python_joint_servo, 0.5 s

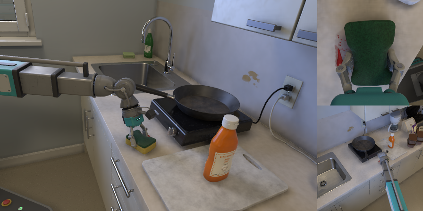R joints 71 93 93 -16 -70 41, 234 -710 925, -14 -40 -90, -94 33 0, 51. Torso joints 601. Camera -381 -942 1408, 86 25 -45, 32 -94 9
arm.servo_j([1.246, 0.093, 0.093, -0.284, -1.228, 0.710])
arm.gripper.move(0.051)
torso.move(0.601)

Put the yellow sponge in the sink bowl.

arm.servo_j([1.214, 0.088, 0.088, -0.290, -1.237, 0.743])
arm.gripper.move(0.052)
